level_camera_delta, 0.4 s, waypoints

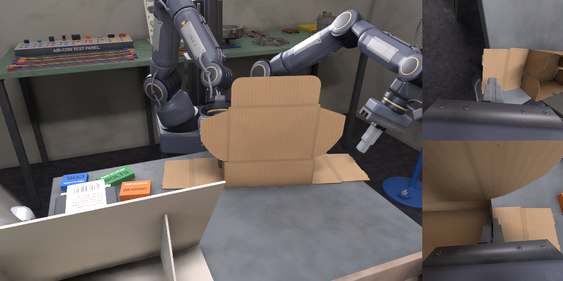R 25 452 720, 5 84 -54, -99 -1 -11, 2. L 398 432 768, -43 90 -3, -90 -43 -5, 0. Base. Camera 495, 0 47 88, 100 1 0

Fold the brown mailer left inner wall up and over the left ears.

R498515502504500505498 L534533502499500515500 B500500500
